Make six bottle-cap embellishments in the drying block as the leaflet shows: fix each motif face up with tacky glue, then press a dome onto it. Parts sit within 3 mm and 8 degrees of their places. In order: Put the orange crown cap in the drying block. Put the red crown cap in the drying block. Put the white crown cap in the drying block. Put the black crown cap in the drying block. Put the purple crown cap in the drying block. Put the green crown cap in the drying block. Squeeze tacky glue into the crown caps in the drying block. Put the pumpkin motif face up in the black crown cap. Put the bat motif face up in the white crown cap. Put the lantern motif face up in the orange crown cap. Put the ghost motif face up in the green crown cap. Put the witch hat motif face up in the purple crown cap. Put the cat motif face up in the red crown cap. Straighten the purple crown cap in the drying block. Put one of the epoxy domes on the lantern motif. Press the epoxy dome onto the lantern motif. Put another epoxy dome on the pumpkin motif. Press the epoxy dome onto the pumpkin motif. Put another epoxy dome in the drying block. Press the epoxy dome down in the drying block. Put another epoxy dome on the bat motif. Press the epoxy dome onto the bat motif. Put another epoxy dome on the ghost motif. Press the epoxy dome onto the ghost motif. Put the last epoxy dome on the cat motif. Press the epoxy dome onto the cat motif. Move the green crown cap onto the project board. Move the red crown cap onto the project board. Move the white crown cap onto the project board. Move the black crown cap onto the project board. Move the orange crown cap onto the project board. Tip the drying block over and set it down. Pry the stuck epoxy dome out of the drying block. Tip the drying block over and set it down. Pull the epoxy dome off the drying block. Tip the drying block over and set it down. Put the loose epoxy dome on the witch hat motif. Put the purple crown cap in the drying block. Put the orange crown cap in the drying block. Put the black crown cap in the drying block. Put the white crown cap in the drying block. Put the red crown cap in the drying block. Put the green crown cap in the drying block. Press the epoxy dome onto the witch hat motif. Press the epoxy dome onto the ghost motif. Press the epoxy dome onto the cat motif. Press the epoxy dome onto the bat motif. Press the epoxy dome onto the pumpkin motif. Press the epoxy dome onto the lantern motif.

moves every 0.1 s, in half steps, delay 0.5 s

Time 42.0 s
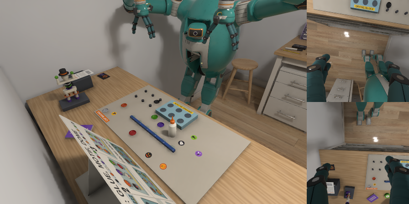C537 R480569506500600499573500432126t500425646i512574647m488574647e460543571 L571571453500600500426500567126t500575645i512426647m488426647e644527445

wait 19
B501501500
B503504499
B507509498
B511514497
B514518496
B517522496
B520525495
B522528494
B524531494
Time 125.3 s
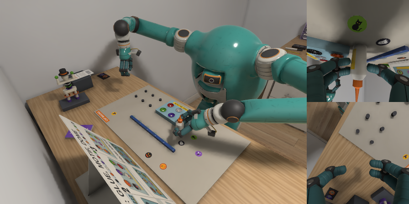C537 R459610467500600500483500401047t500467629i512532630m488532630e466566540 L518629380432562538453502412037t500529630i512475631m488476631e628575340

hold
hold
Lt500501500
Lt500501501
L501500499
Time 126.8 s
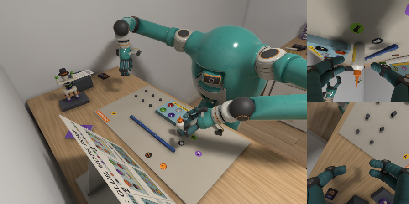C537 R459610467500600500483500401047t500467629i512532630m488532630e466566540 L525622376431562538453502412058t500538636i512463637m488463637e639570343

L493504490490506496500t500498497i500505494m500505494
L482510478477516492500t500488493i500512493m500512494
L465518462460530487500i500512495m500512495
L450524448444542483500i500510498m500510498
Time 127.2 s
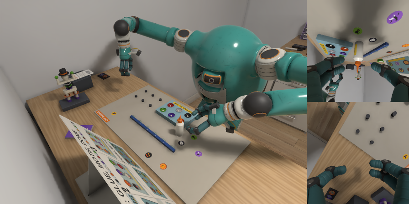C537 R459610467500600500483500401047t500467629i512532630m488532630e466566540 L530618373432562539453502412058t500538636i512463637m488463637e643568345

L443528438440552479500i500512499m500512499e380508478
L440530435441558475500t500498500i500506500m500506500e369502490
L438530434445564471500t500497500i500505500m500505500
L440532435451566468500t500493500i500504500m500504500
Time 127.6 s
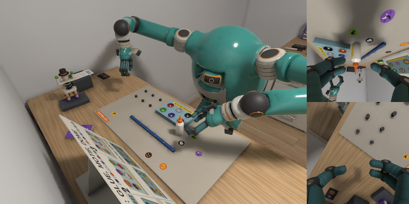C537 R460610467500600500483500401047t500467629i512532630m488532630e466566540 L528619371436567537448497415050t500535634i512468633m488468633e640569344

L441534437456566465500t500495500
L444528442464562466500t500496500
L458520458474548473500t500496500
L474514473484530482500t500500499
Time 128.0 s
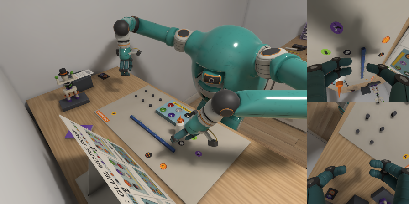C537 R459610467500600500483500401047t500467629i512532630m488532630e466565540 L515626356463590522415477453028t500526629i512481631m488481631e608572340

L490508485491514492500t500498499i500502499m500502499
Lt500499500i500501500m500501500
Lt500497499i500502499m500502499
Lt500498500i500499500m500499500
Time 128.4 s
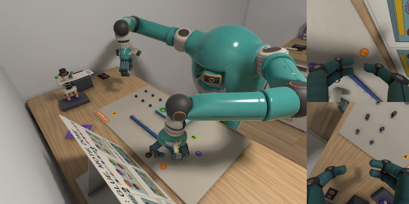C537 R459610467500600500483500401047t500467629i512532630m488532630e466565540 L504633343495600505400494503019t500520630i512484631m488484631e580573347

L499502501t500502500i500496500m500496500
L497514503500500503500t500503501
L497528506
L499526504
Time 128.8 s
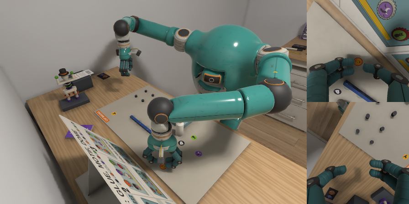C537 R459610467500600500483500401047t500467629i512532630m488532630e466565540 L502634341501600500401501512016t500518629i512486630m488486630e576574349

L500518503m500499500
L500514500
L500514500
L500514500
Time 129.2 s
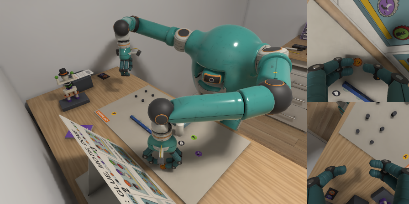C537 R459610467500600500483500401047t500467629i512532630m488532630e466565541 L502637341499600500401499512020t500519629i512482630m488482630e577575349

hold
Lm500500502
Lt500500501i500499502
Lt500496501i500503501m500503501
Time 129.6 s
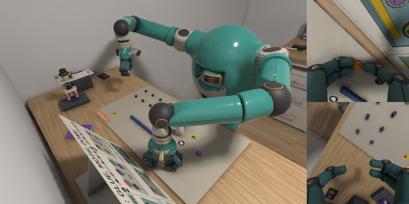C537 R460610467500600500483500401047t500467629i512532630m488532630e466565541 L502639342499600500401499512021t500520629i512482630m488482630e577576349

L500516500t500495501i500504501m500504501
L500520500
L500522500t500500499i500501500m500501500
Lt500498499i500502500m500502500
L500524500
L500522500
hold
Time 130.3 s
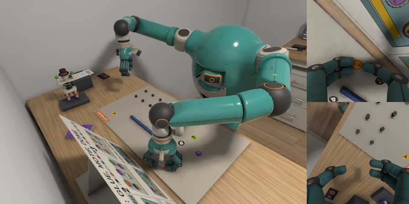C537 R460610467500600500483500401047t500467629i512532630m488532630e466565540 L502639342499600500401499512017t500517629i512483630m488483630e577577349

hold
L500510500t500500501i500501501m500501501
L500502500t500503501i500498501m500498501
L500498500t500507502i500494502m500495502
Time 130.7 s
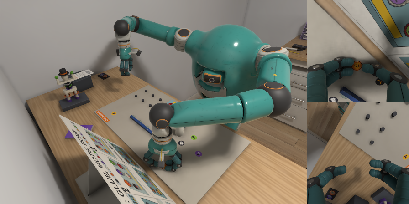C537 R460610467500600500483500401047t500467629i512532630m488532630e466565540 L502640342499600500401499512015t500516628i512484629m488484629e577577349

L500496500t500508502i500493502m500493502
Lt500508502i500493502m500494502
Lt500504500i500497500
L499498499t500501500i500499500m500499500
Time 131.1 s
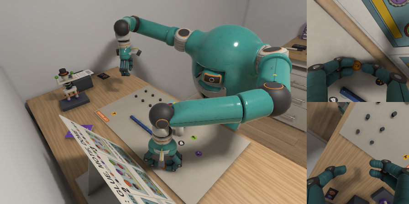C537 R460610467500600500483500401047t500467629i512532630m488532630e466565540 L502640342499600500401499512014t500516628i512484629m488484629e577577349

L499492499
L500480500
L501472501
L501480501500502497500
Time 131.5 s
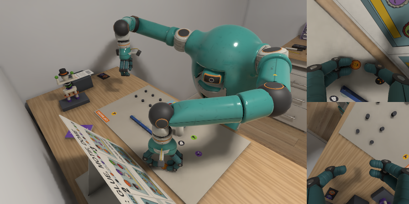C537 R459610467500600500483500401047t500467629i512532630m488532630e466565541 L502639342499600500401499512029t500524630i512478631m488478631e577576349

hold
L500500500500500500500
hold
hold
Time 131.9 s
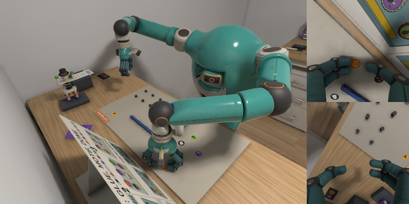C537 R459610467500600500483500401047t500467629i512532630m488532630e466565541 L502636341499600500401499512030t500524630i512477631m488478631e577574349

Lt500495500i500504500m500504500
Lt500494500i500505500m500505500
Li500505500m500505500
Lt500497500i500505500m500504500
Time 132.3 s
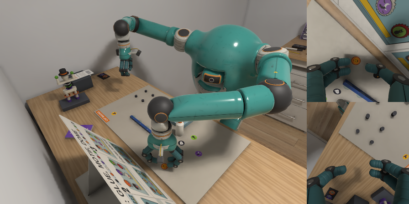C537 R459610467500600500483500401047t500467629i512532630m488532630e466565541 L502634341500600500401500513029t500524630i512477631m488478631e577574349

Lt500501500i500501500m500501500
Lt500500499i500502499m500502499
Lt500499500i500501500m500501500
Lt500499499m500502499
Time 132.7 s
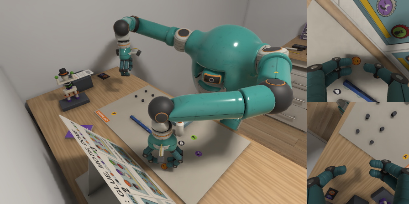C537 R459610467500600500483500401047t500467629i512532630m488532630e466565541 L502634341500600500401500513020t500519630i512481631m488482631e577574349

Lt500497498i500503499m500503499
Lt500499500i500501500m500501500
Lm500500501
Li500499501m500499501
hold
L501502501t500503500i500496500m500496500
L504514501
L508524500500500503500m500497500
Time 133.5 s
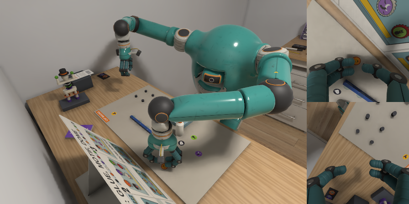C537 R459610467500600500483500401047t500467629i512532630m488532630e466565541 L502634341500600500401500513015t500517629i512485631m488485631e577574349

L506524500
L503516500
L500514500
L500516500
L500514500
Li500500501
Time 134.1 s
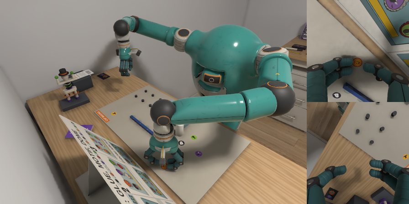C537 R459610467500600500483500401047t500467629i512532630m488532630e466565540 L503638342499600500401499513021t500520629i512481630m488482631e579576348

hold
Lt500500501
Li500500502m500500502
L499512499500500497500
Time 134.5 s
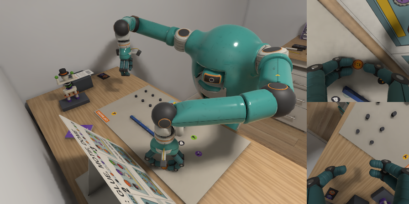C537 R460610467500600500483500401047t500467629i512532630m488532630e466565540 L503639342498600500401498513021t500520629i512481630m488482629e579576348

L499512499500500494500
Lt500500501
Lm500500502
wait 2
L501516499m500500501
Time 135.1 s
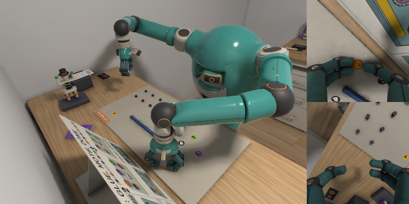C537 R460610467500600500483500401047t500467629i512532630m488532630e466565541 L503639342500600499401500513021t500520629i512481630m488481630e577576349

L501520499t500498499i500502499m500502499
L501522499t500497499i500503499m500503499
L500524500
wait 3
L501510499i500501501m500501501
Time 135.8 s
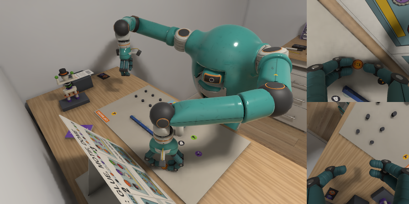C537 R460610467500600500483500401047t500467629i512532630m488532630e466565541 L503639342500600499401500513021t500519628i512482630m488482630e577577349

L501500499t500501501i500500501m500500501
L500496500t500502502i500498502m500498502
L500490500t500503501
L500478500t500503501
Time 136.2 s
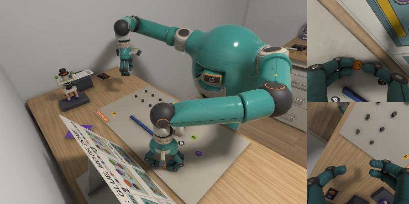C537 R460610467500600500483500401047t500467629i512532630m488532630e466565540 L503640342500600499401500513017t500517627i512483629m488483629e577577349

L501468499501500501500
L501478499
hold
hold
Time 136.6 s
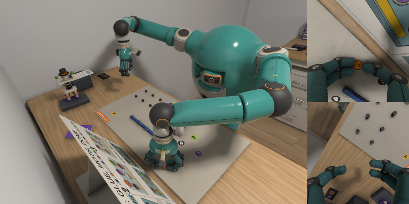C537 R459610467500600500483500401047t500467629i512532630m488532630e466565540 L503639342501600500401501513019t500518629i512482630m488482630e577576349

Lt500496500i500503500m500503500
Lt500497499i500502499m500502499
Lt500497500i500503500m500503500
Lt500499500i500501500m500501500
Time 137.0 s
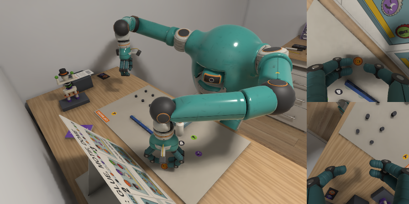C537 R459610467500600500483500401047t500467629i512532630m488532630e466565541 L503634341500600500401500513022t500520629i512481631m488481631e578574349

Li500501500
Li500501500m500501500
Lt500501500i500501500m500500501
Lt500500501m500501500
hold
Lt500499500
hold
L500502500t500503500i500496500m500497500
L499512501499500501500t500503500
L497522503i500497500m500497500
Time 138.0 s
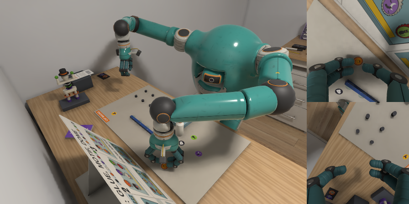C537 R459610467500600500483500401047t500467629i512532630m488532630e466565541 L503634341500600500401500513015t500517630i512485630m488485631e578574349

L499522501
L500516500e500498500
L500516500
L500514500
L500514500
hold
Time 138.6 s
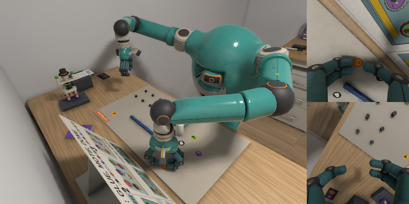C537 R459610467500600500483500401047t500467629i512532630m488532630e466565541 L503638342500600500401500513021t500520630i512482631m488482631e578576348

hold
L500516500t500495501i500504501m500504501
L500520500
hold
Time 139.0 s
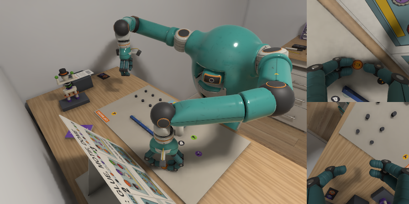C537 R460610467500600500483500401047t500467629i512532630m488532630e466566540 L503639342499600499401499513021t500520629i512481630m488481630e578575348

L500522500t500500499i500501500m500500501
L500524500t500498498i500502499m500501499
Lm500502499
hold
Lm500502501
hold
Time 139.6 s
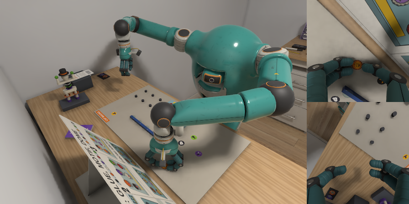C537 R460610467500600500483500401047t500467629i512532630m488532630e466566540 L503639342499600499401499513017t500517629i512483630m488483630e578575349

hold
L500506500t500498500i500502501
L500494500m500501501
L500486500
L501482501t500499500
L501488501i500501499
hold
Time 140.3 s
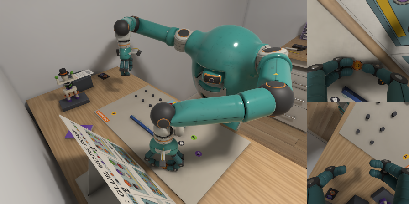C537 R460610467500600500483500401047t500467629i512532630m488532630e466566540 L503640342499600499401500513018t500517628i512482629m488482629e578576349

hold
L499482499
L497464503500502500500i500501500
L491456519500512500500
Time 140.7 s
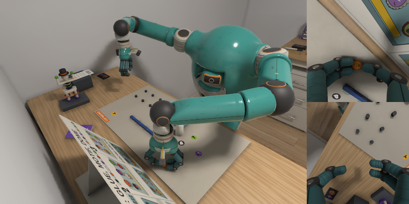C537 R459610467500600500483500401047t500467629i512532630m488532630e466566540 L503637342500600500401500513017t500517629i512483630m488482630e578574348

L480460542500526500500
L463476578500550500500
L453494609500572500500
L456500620500582500500
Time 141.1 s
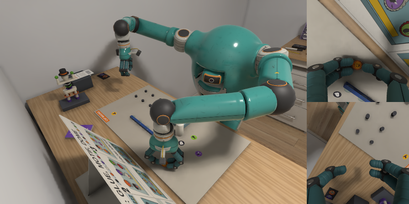C537 R459610467500600500483500401047t500467629i512532630m488532630e466566540 L503634342499600500401500513017t500517629i512483630m488483630e578572349

L467500617500586500500
L488502609500588500500
L510502600500588500500
L537500587501588499500
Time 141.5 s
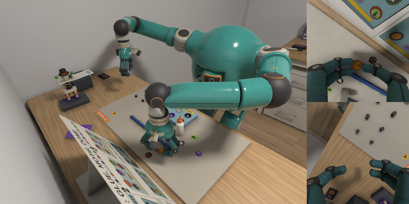C537 R460610467500600500483500401047t500467629i512532630m488532630e466566540 L497627355499600500409500541017t500517629i512483630m488483630e571570353

L562500574501586499500
L587502562501586499500e536494473
L606502553501586499500e551488466
L619504543501584499500e560494463
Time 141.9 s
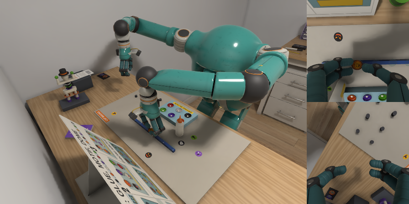C537 R459610467500600500483500401047t500467629i512532630m488532630e466566540 L491627377499600500446500584017t500517629i512483630m488483630e564570358

L623506536501578499500
L598508524500558497500
L564508513500536497500
L530506506503518497500
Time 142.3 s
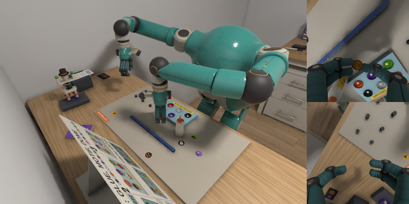C537 R459610467500600500483500401047t500467629i512532630m488532630e466566540 L507627395499600499518501598017t500517629i512483630m488483630e571569353

hold
hold
hold
L499510499499496499500
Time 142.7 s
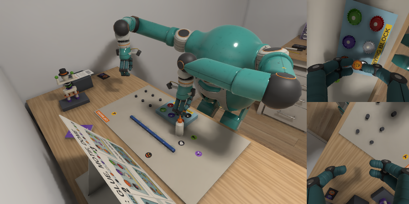C537 R460610467500600500483500401047t500467629i512532630m488532630e466566540 L530629402499600499564502577017t500517629i512483630m488483630e582569347

L497520497499494499500
L497520497
L499512499
L500506500
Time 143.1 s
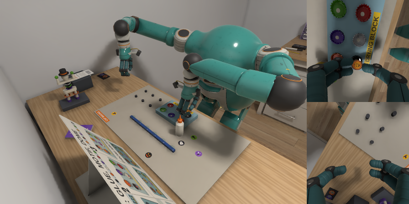C537 R459610467500600500483500401047t500467629i512532630m488532630e466566540 L532629403500600500568500574017t500517629i512483630m488483630e582570347

hold
hold
hold
Lt500499500
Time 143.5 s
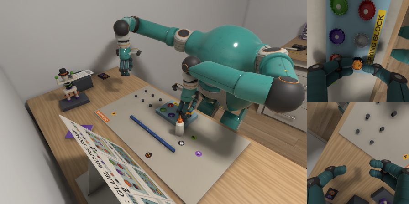C537 R459610467500600500483500401047t500467629i512532630m488532630e466566540 L531633402500600499566500576017t500517629i512483630m488483630e581572347

Lt500501500i500501500
Lt500502500i500498500m500498500
hold
L500498500t500502500m500499500
L500496500
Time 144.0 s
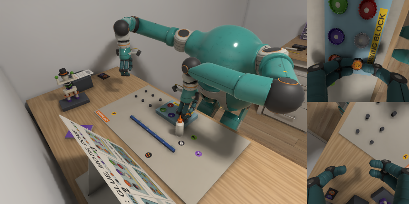C537 R459610467500600500483500401047t500467629i512532630m488532630e466566540 L531633402500600499566500576017t500517629i512483630m488483630e581572347

L500492500
L500486500
L500486500
Lm500500501
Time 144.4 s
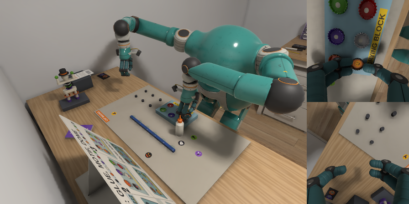C537 R459610467500600500483500401047t500467629i512532630m488532630e466566540 L531633402500600499566500576021t500519629i512481630m488481630e581572347

hold
hold
L507486487500488500500t500499500
L515474470500474500500t500498500i500501500m500501499
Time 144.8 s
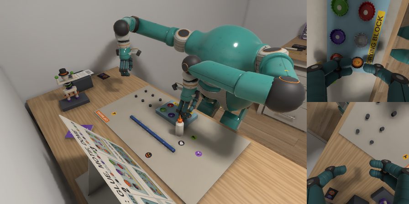C537 R459610467500600500483500401047t500467629i512532630m488532630e466566540 L531630402500600499566500575021t500520629i512481630m488481630e582571347

L525480444500456500500t500500501i500501500
L531494423500438500500t500499500m500502499
L530500413500426500500e583490479
L521502407500424500500e576490486
L508506404500422500500t500498500i500503500m500502500e561498491
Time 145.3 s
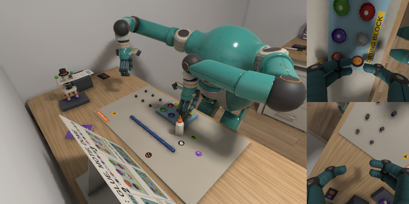C537 R459610467500600500483500401047t500467629i512532630m488532630e466566540 L532628400500600499561500580021t500519629i512481630m488481631e585569346

L498514402499422499500t500499500i500501500m500501500e542506493
L487524406497426500500e521508495
L480532413497432500500i500501500
L482526434499448501500
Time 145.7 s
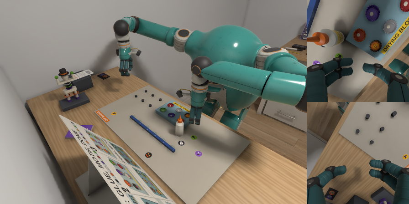C537 R460610467500600500483500401047t500467629i512532630m488532630e466566540 L538627383500600500517500599019t500518629i512482630m488483630e603567341

L487518458500466500500
L494508480499484501500t500499500m500501500
hold
L500500500t500501500m500499500
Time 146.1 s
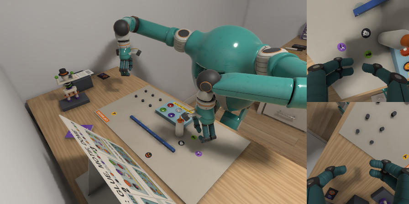C537 R459610467500600500483500401047t500467629i512532630m488532630e466566540 L537631362500600500460500592017t500517629i512483630m488484630e609569340

Lt500500501m500500501
L500502500t500503501i500497501m500497501
L497512500
L496524499501500499500t500502500i500498500
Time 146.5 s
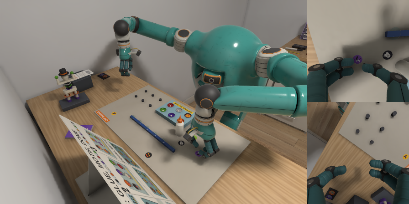C537 R459610467500600500483500401047t500467629i512532630m488532630e466566540 L535634354500600500441500581016t500517629i512484630m488484630e609570340

L497524497i500499500
L499516499
L500514500
L500516500
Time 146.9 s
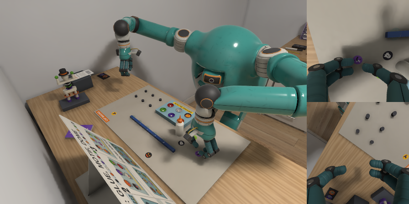C537 R459610467500600500483500401047t500467629i512532630m488532630e466566540 L535635354500600500441500581019t500519630i512482631m488483631e609571340

hold
hold
hold
L500514500t500496501i500504501m500504501
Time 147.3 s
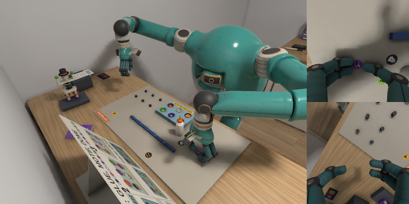C537 R459610467500600500483500401047t500467629i512532630m488532630e466566540 L535639354500600500441500581021t500519629i512482630m488482631e608573340

L500518500t500499500i500501500m500501500
L501520499t500497499i500502500m500502500
L501522499t500497499m500502500
Li500502500m500502500
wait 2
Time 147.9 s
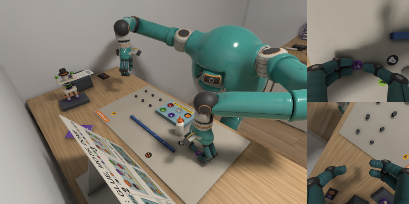C537 R460610467500600500483500401047t500467629i512532630m488532630e466566540 L534639354500600500441500581019t500518629i512482630m488482630e608573340

L501508501t500499501i500501501
L501498501t500501502i500500502m500500502
L500494500t500503502i500498502m500498502
L500490500t500504501
